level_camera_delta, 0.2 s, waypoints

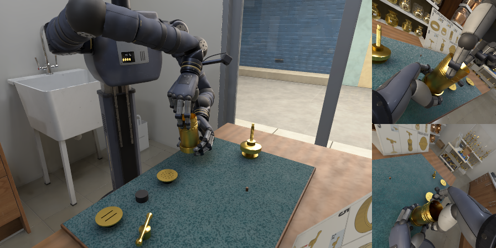R 4 264 657, 0 100 -1, -36 -1 -93, 48, tips 1 14 123, 26 75 125, 7 79 125, -10 43 56, -22 42 51. L 4 351 659, -62 41 -67, -74 0 68, 53, tips 14 -14 124, 25 -84 125, 6 -79 125, -11 -43 56, -22 -42 51. Camera 1214, 0 39 92, 100 1 0

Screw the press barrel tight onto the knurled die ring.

R499499498499501500485t512529495i497489498m499486495r500499500l500500500 L500499501500499500485t503486498i497513499m501506499r500500500l500500500
